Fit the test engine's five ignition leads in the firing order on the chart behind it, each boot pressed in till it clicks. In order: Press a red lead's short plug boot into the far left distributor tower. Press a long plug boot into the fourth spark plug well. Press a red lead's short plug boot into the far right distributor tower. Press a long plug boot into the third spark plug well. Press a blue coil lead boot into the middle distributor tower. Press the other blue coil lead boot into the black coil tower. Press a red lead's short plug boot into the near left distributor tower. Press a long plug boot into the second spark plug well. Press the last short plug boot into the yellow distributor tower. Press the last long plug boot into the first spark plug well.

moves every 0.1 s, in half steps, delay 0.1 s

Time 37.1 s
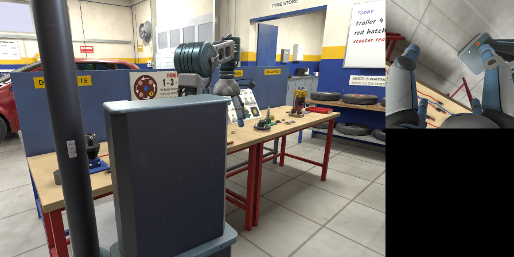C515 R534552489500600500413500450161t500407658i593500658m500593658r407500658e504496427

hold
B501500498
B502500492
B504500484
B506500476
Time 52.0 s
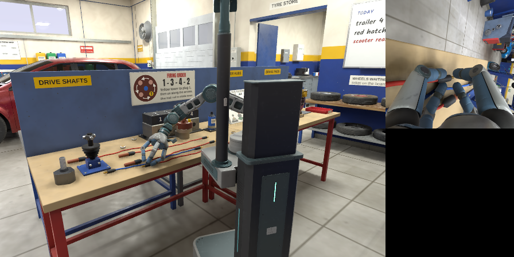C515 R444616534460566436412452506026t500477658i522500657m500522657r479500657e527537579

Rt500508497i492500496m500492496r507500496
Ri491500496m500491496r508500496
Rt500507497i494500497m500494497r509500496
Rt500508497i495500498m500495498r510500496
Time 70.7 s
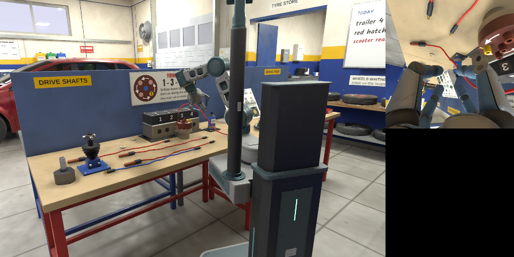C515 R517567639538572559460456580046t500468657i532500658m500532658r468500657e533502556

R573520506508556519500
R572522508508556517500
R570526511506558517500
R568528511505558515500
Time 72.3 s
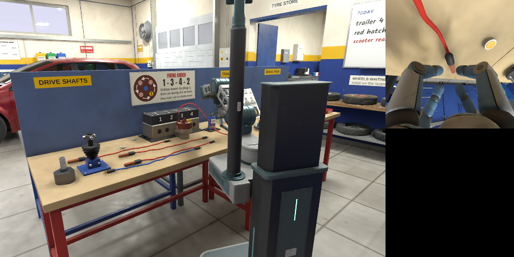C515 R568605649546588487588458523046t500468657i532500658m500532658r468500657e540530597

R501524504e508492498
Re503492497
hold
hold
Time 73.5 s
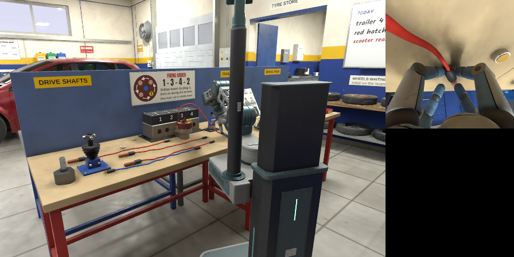C515 R568616651546588487588457522036t500472657i528500658m500527658r472500657e541533600

Rt500505498i489500496m500490496r509500497
Rt500519490i469500482m500471483r528500484
Rt500530481i455500467m500458468r542500469
Rt500530482i458500469m500468475r533500474
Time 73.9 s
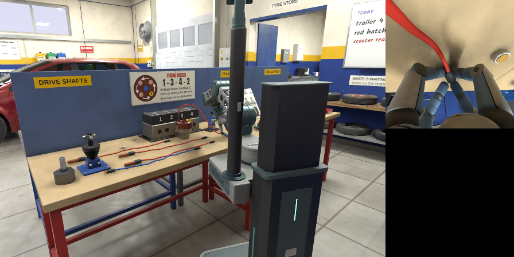C515 R568617651546588487588457522022t500474656i523500656m500515653r490500650e541533600

Rt500529483i460500471m500470478r519500486
Rt500529482i458500469m500469476
R500494502t500530481i457499467m500468475
R500486500
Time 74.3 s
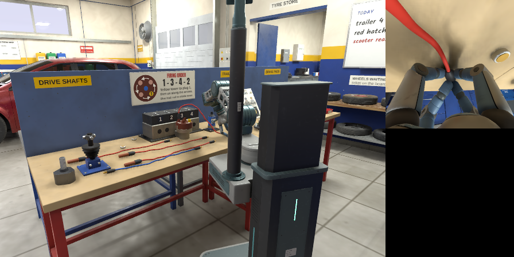C515 R568616651547587487587456522020t500475656i523500656m500514653r495500645e541533600

R500488500i457499467m500470477r517499488
Ri457499467m500470475r515499490e511500502
Rt500529482i457499467r518500486
R500490500t500531480i454499463m500467471r521500483
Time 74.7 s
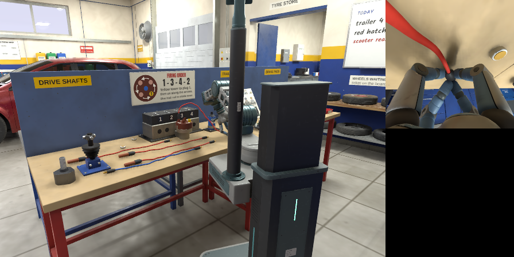C515 R568614651547588487587457522016t500476655i523500656m500511651r496500645e542533599

R498474500t500532479i454499462m500467470r522500482
R500460502i453499461
R502454500i453499461e479528507
R499464494i453499461e480524504
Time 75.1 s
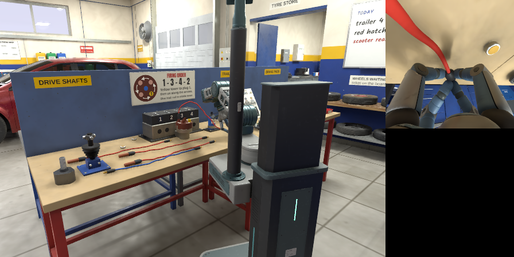C515 R568608651546588487588457522016t500476655i523500656m500511651r496500645e541534600

R498484492500500498500i453499461e490514500
R503498495500500498500i453499461e496508499
Ri453498461
Ri453498461
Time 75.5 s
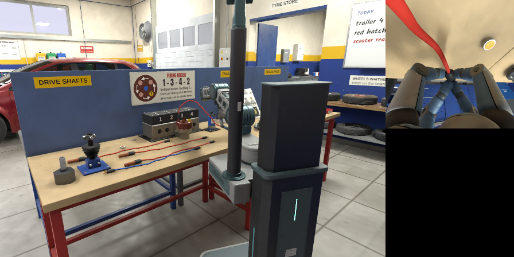C515 R568605651546588488588457522016t500476655i523500656m500511651r496500645e539537601

Ri453498461
Ri453498461
R498494500i453498461
R495470497508506500500i453498461e505450476
R492444490518514500500i453498461e502404446
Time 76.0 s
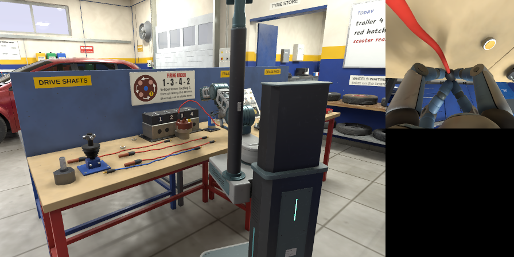C515 R568604650546588488587457522016t500476655i523500656m500511651r496500645e539537601

R479418472530520504500i453498461e496376411
R463404461539526508500i453498461
R445400463545530510500i453498461
R433402474550532513500i453498461
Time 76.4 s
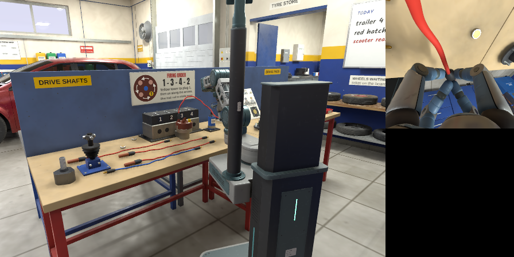C515 R564589646543590499590457501016t500476655i523500656m500511651r496500645e538514584

R419410496550530520500i453498461
R410416518547528524500i453498461
R407430542543524529500i453498461
R402442557540520530500i453498461
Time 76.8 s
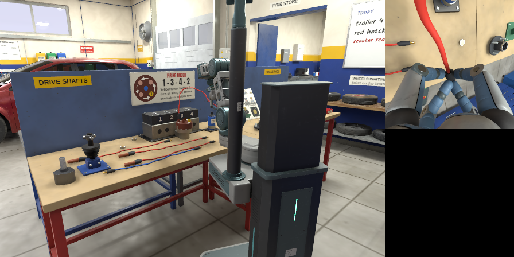C515 R547570645533591523591475468016t500476655i523500656m500511651r496500645e535503564

R404450567536516533500i453498461
R407460576532512534500i453498461
R410466584530508534500i453498461
R412474590530504534500i453498461
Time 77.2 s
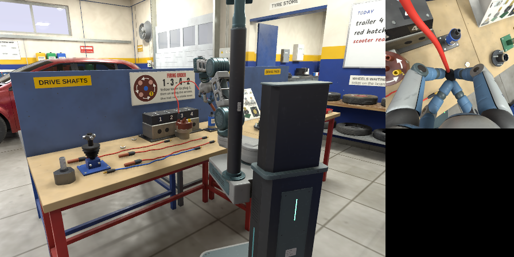C515 R526559659517588544588506453016t500476655i523500656m500511651r496500645e532503564

R412480594528502535500i453498461
R412486594526500535500i453498461
R415494597525498537500i453498461
R415502597525496537500i453498461
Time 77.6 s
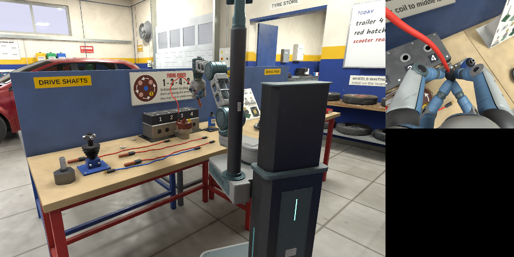C515 R507554679498580560582536455016t500476655i523500656m500511651r496500645e531508572

R424512591522494534500i453498461
R432522581516494527500i453497461
R452530560510496518500i453497461
R470534538i453497461
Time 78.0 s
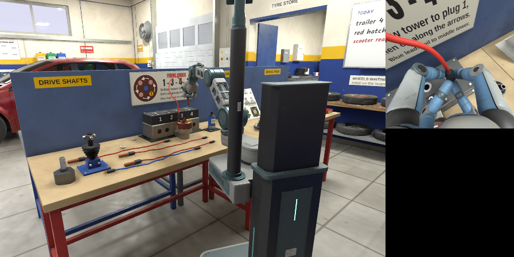C515 R489555697479568570571560464016t500476655i523500656m500511651r496500645e530519585

R487524517i453497461
Ri453497461
R503502503i453497461
R502500502502500500500i453497461
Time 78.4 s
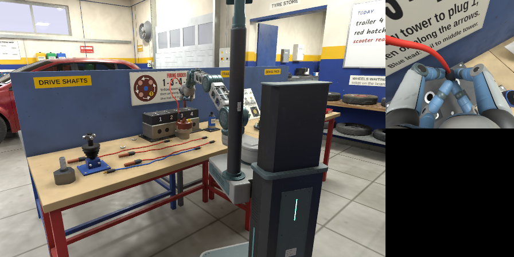C515 R485560702476566571570563466016t500476655i523500656m500511651r496500645e528525589

Ri453497461
Ri453497461
Ri453497461
Ri453497461
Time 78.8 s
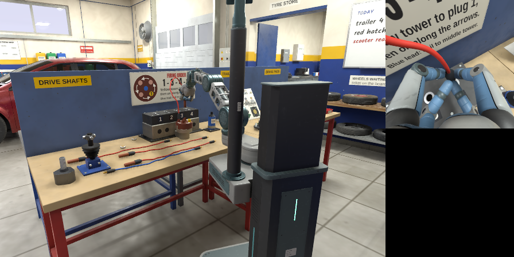C515 R485560702476565572570563466016t500476655i523500656m500511651r496500645e528524589

R500504502i453497461
R502508502i453497461
R502510502i453497461
R502510500i453497461
R500512498i453497461
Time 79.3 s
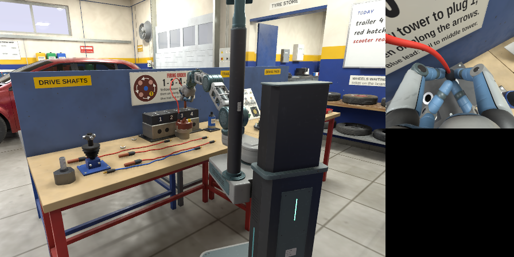C515 R486562703476565572570563466016t500476655i523500656m500511651r496500645e528524589

R500512500i453497461
R500510500i453497461
R500512500i453497461
R500512500i453497461
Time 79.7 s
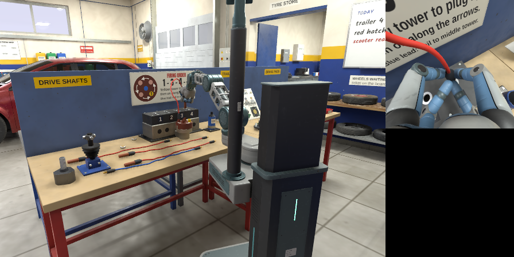C515 R486564703476565572570563466016t500476655i523500656m500511651r496500645e528524589

R500512500i453497461
R502510500498500500500i453497461
R500510500i453497461
R500510500496500499500i453497461
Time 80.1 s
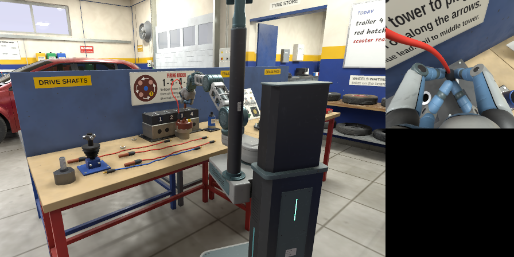C515 R485567702476565572570563466016t500476655i523500656m500511651r496500645e528524589

R500510500491500498500i453497461
R500514500489500496500i453496461
R500518500489500496500i453496460m500467470
R500520500487500495500i453496460
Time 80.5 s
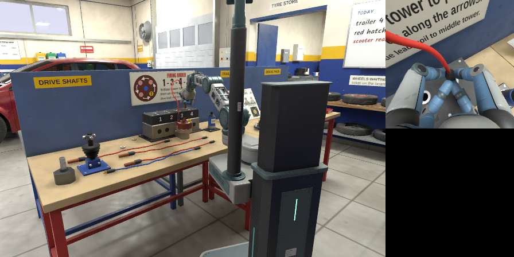C515 R486568703476568569570561463016t500476655i523500656m500511651r496500645e528528591

R502524498487500495500t500531480i453496460
R502526498487500495500i453496460
R503516495i453496460e494564526
R501518496i453496460e496542517
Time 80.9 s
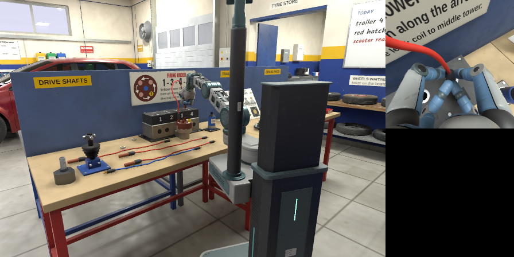C515 R485569703478573565572557460016t500476655i523500656m500511651r497500645e527537596

Ri453496460
Ri453496460
Ri453496460
Ri453496460
Ri453496460
Ri453496460
R503518493i453496460e504518509
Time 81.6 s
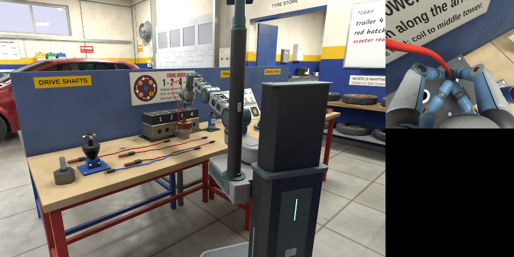C515 R485569703478573564572557460016t500476655i523500656m500511651r497500645e527542598

R504518491i453496460e509534512 B502500500
R507518486i453496460e508538510 B505500500
R506518482i453496460e506528507 B507500500
R506518480i453496460e510516500 B508500500
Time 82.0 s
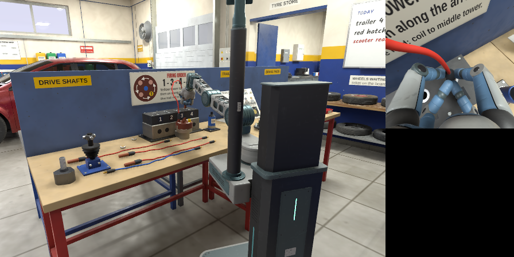C515 R485569703478573565572557460016t500476655i523500656m500511651r497500645e528548600

R507518478i453496460e517506494 B509500500
R508518474493500497500i453496460e517496492 B511500500
R508516472i453496460e518496488 B513500500
R507516470i453496460e517496486 B514500500
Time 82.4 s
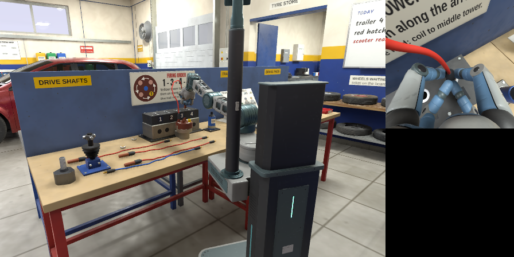C515 R486569703478573564572557460016t500476655i523500656m500511651r497500645e530550603

R509516469i453496460e521498483 B514500500
R511516467i453496460e517496484 B515500500
R511516465i453496460e516502482 B515500500
R509516465t499530481i452496460e516500480 B515500500
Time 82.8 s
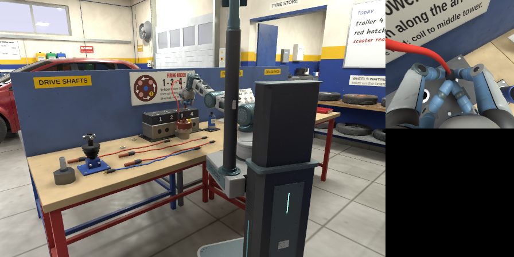C515 R486569703478573564572557460016t500476655i523500656m500511651r497500645e532550606

R509516465i452496460e516496480 B516500501
R509516467i453496460e516498480 B516500501
R509516467i452496460e514500480 B515500500
R507516468i452496459e511502483 B514500500
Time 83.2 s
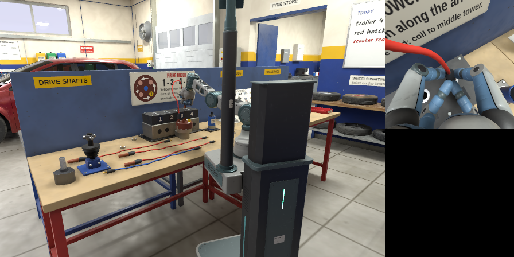C515 R485569703478573564572557460016t500476655i523500656m500511651r497500645e534550608

R506516472i452496459e511496483 B513500500
R506516474i452496459 B512500500
R507516476i452496459 B511500500
R505516478i452496459 B509500500
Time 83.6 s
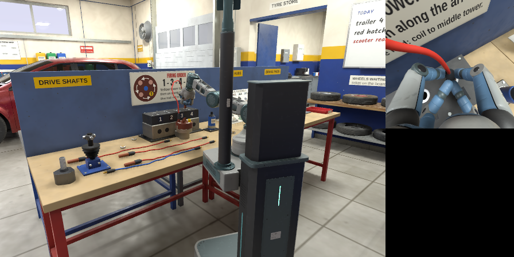C515 R485569703478573564572557460016t500476655i523500656m500511651r497500645e535549609

R504516483i452496459 B507500500
R503516485i452496459 B506500500
Ri453496459
R501516494t499530481i452496459 B502500500
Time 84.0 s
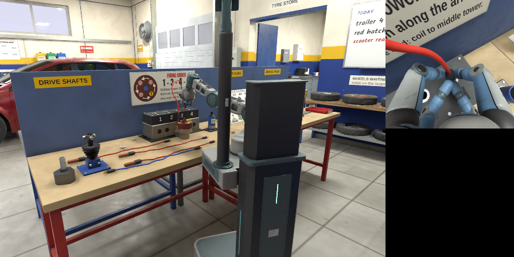C515 R485569703478574564572557460016t500476655i523500656m500511651r497500645e536550610

Rt499530481i452496459
R500516498t499530481i452496459
Rt499530481i452496459
Rt499530481i452496459
Rt499530481i452496459
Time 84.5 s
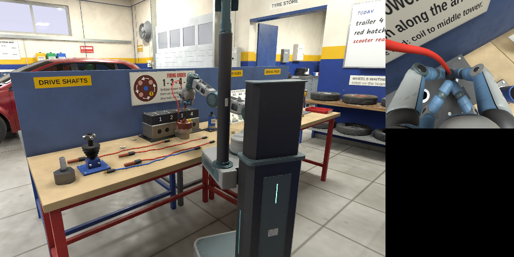C515 R485569703478574564572557460016t500476655i523500656m500511651r497500645e536550610

Rt499530481i452496459
Rt499530481i452496459
Rt499530481i452496459
Rt499530481i452496459
Rt499530481i452496459
R500502500500500500500t499530481i452496459
R500504500t499530481i452496459
R500508498498500498500t499530481i453496459
R499512496491500496500t499530481i453496459e502482502
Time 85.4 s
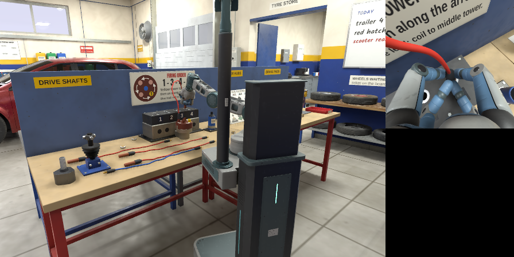C515 R485569703478573565572557460016t500476655i523500656m500511651r497500645e536550610

R499516496489500496500i452496459
R499520496487500495500i452496459
R499524496487500495500i452496459
R500528498485500495500t499530482i452496459
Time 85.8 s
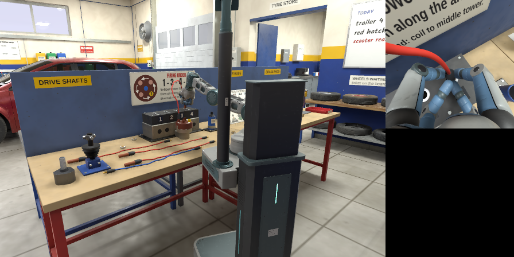C515 R485569703479576562573554458016t500477655i523500656m500511651r497500645e536547611

R499532496484500493500t500531480i453500460e502476510
R500538498482500494500e502476510
R499542496482500494500e496486511
R499546496484500493500e494496510
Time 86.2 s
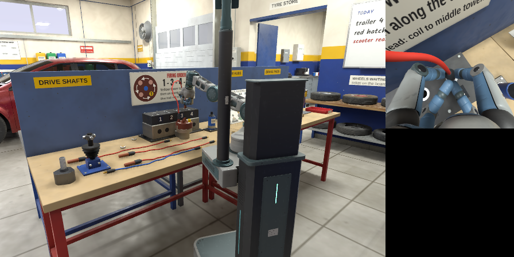C515 R486571702481580557574550454014t500478654i524500656m500511651r498500645e536541612

R498528502491500496500e499494506
R500520500494500499500t500525484i450500459r519500483
R500522500
R500526500
